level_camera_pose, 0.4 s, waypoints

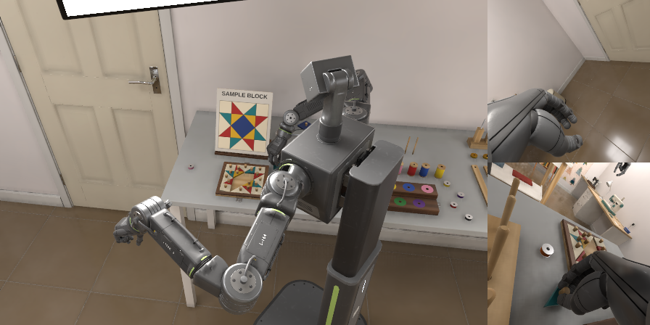R 132 1173 1375, 0 100 0, -69 0 -73, 4, tips 12 30 104, 21 47 106, 5 48 105, -8 34 51, -17 33 46. L -324 952 775, 0 100 0, 89 1 -45, 17, tips 13 -25 104, 20 -54 105, 5 -54 105, -8 -33 56, -18 -33 50. Base. Camera 1200, -1 65 76, 100 1 0
R533793594500600500431500427004t500500500i500500500m500500500r500500500l500500500 L419738444500600500589501455017t500500500i500500500m500500500r500500500l500500500 B500500500

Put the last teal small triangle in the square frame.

R530783591500600500431500428000t501507498i499496499m500497499r500501499l500501499 Lt500501500i500499500
